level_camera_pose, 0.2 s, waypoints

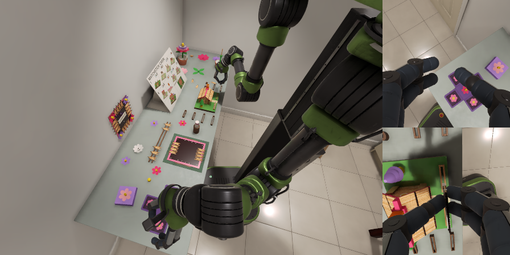R 255 782 1043, 7 100 -2, 97 -8 -25, 0, tips 0 -8 144, 12 7 146, -12 7 146. L -65 514 59, -42 85 -31, -59 0 81, 20, tips 0 19 145, 12 -18 147, -12 -18 147. Base. Camera 935, 4 79 61, 100 -5 0
R564696511507600498597492475000t500500500i500500500m500500500 L484629265458585469441500581020t500500500i500500500m500500500 B500500500

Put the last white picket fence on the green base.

R564706511507600498597493475000t500524486i500480489m500478488
